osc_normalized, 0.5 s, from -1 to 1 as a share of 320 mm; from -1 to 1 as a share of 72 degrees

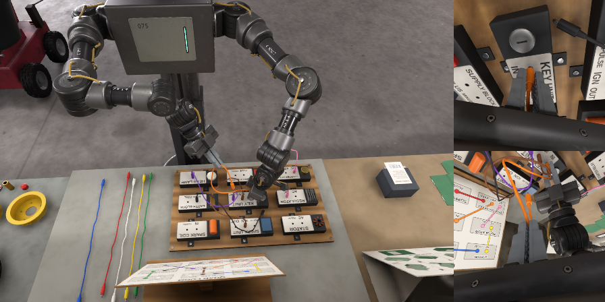R 534 173 293, 34 51 -79, -83 56 0, 2. L 539 301 70, -10 -22 -97, 91 -42 0, 11. Base. Camera 1060 174 1032, -61 3 -79, 5 100 0

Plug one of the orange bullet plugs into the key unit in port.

[0.000, 0.000, 0.000, 0.000, 0.000, 0.000, 0.99, -0.002, 0.000, -0.033, -0.007, -0.001, 0.001, 1.00, 0.000, 0.000, 0.000]
